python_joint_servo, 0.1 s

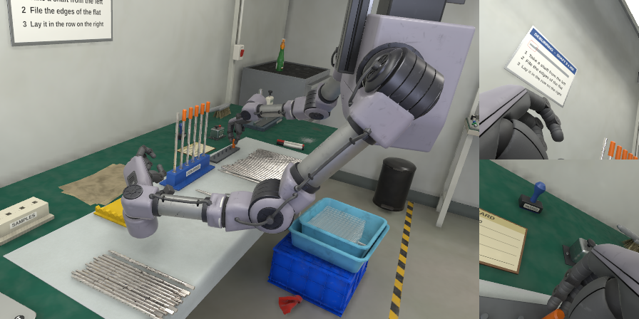R joints 5 51 56 35 -40 31, 400 -764 50, 0 0 -100, 69 -73 0, 11, tips 15 32 124, 21 58 126, 5 58 125, -11 40 66, -27 38 59. L joints 27 -7 58 105 -72 -48, 550 -76 199, -20 -98 -9, -74 21 -64, 9, tips 15 -29 108, 22 -63 109, 5 -43 74, -11 -40 66, -27 -38 59. Torso joints 479. Base. Camera 258 923 646, 6 -93 -38, -99 -11 11
right.servo_j([0.087, 0.890, 0.986, 0.607, -0.706, 0.537])
right.gripper.move(0.011)
right.move_thumb(0.015, 0.032, 0.124)
right.move_index(0.021, 0.058, 0.126)
right.move_middle(0.005, 0.058, 0.125)
right.move_ring(-0.011, 0.040, 0.066)
right.move_little(-0.027, 0.038, 0.059)
left.servo_j([0.474, -0.124, 1.014, 1.826, -1.248, -0.839])
left.gripper.move(0.009)
left.move_thumb(0.015, -0.029, 0.108)
left.move_index(0.022, -0.063, 0.109)
left.move_middle(0.005, -0.043, 0.074)
left.move_ring(-0.011, -0.040, 0.066)
left.move_little(-0.027, -0.038, 0.059)
torso.move(0.479)
base.move(0.000, 0.000, 0.000)

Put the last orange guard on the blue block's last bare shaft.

right.gripper.move(0.009)
right.move_index(0.020, 0.052, 0.126)
right.move_ring(-0.012, 0.040, 0.066)
left.move_thumb(0.016, -0.029, 0.108)
left.move_index(0.023, -0.063, 0.109)
left.move_ring(-0.012, -0.041, 0.065)
